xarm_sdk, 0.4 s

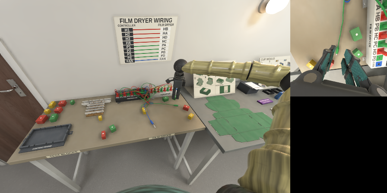R 703 -441 108, -1 -3 -100, 85 -53 0, 29. Base. Head -17 38. Camera 133 -26 614, 75 -23 -61, -29 -96 0
arm.set_servo_cartesian([703.2, -441.1, 107.6, 179.8, 1.8, 58.1])
arm.set_gripper_position(219)
base.move(0.0, 0.0, 0.0)
head.move(-16.9, 37.9)

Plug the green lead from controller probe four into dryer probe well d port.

arm.set_servo_cartesian([697.0, -424.6, 62.5, 179.9, 1.7, 68.1])
